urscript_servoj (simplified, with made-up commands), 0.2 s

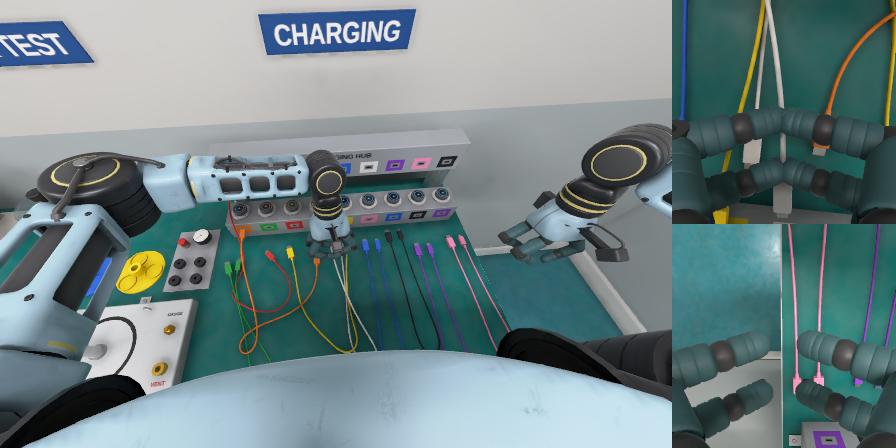R joints 89 106 -88 131 95 -100 -64, 269 -404 919, -20 0 -98, 0 100 0, 14, tips 19 -15 109, 19 15 109, -19 15 109, -19 -15 109. L joints 84 14 -99 95 99 -81 -4, 353 -22 830, -28 -2 -96, -12 99 1, 0, tips 19 4 109, 19 -5 110, -19 -6 107, -19 5 107. Torso joints 645. Base. Head -6 57. Camera 122 -9 1331, 53 -5 -84, -10 -100 0
right: servoj([1.5473, 1.8425, -1.5400, 2.2867, 1.6650, -1.7513, -1.1230])
right: rq_move(223)
right: set_thumb([0.019, -0.015, 0.109])
right: set_index([0.019, 0.015, 0.109])
right: set_middle([-0.019, 0.015, 0.109])
right: set_ring([-0.019, -0.015, 0.109])
left: servoj([1.4596, 0.2481, -1.7287, 1.6529, 1.7294, -1.4189, -0.0712])
left: rq_move(255)
left: set_thumb([0.019, 0.004, 0.109])
left: set_index([0.019, -0.005, 0.110])
left: set_middle([-0.019, -0.006, 0.107])
left: set_ring([-0.019, 0.005, 0.107])
set_torso([0.645])
set_base([0.000, 0.000, 0.0000])
set_head([-0.0987, 1.0015])

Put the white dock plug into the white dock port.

right: servoj([1.5473, 1.8427, -1.5398, 2.2854, 1.6648, -1.7520, -1.1246])
left: servoj([1.4528, 0.2722, -1.7519, 1.6007, 1.7372, -1.4487, -0.2394])
left: set_thumb([0.019, -0.010, 0.096])
left: set_index([0.019, 0.016, 0.087])
left: set_middle([-0.019, 0.009, 0.091])
left: set_ring([-0.019, -0.010, 0.091])
set_base([0.000, 0.000, -0.0001])
